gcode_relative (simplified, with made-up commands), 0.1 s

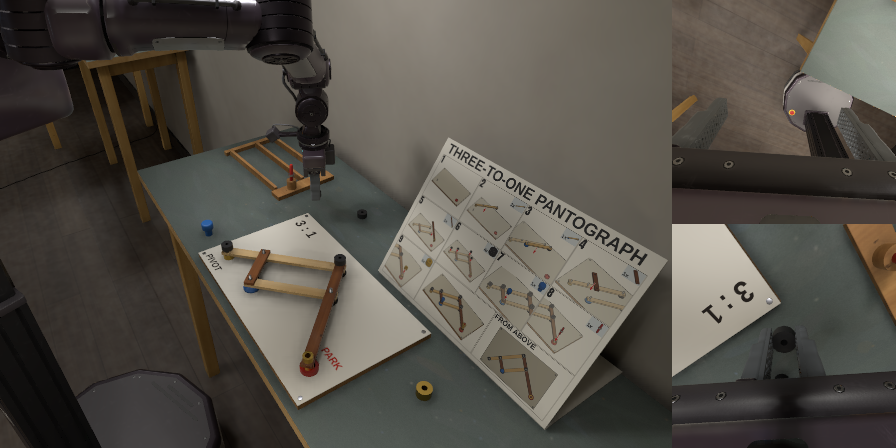R 515 -290 70, 0 0 -100, 76 65 0, 21. L 429 292 355, 0 0 -100, 0 -100 0, 110. Base. Camera -227 -935 704, 63 50 -60, 61 -79 -1

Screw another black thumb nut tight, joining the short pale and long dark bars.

T1 G91 G1 X-13.9 Y-15.3 Z1.7 A0.2 B0.1 C8.1 S0.5
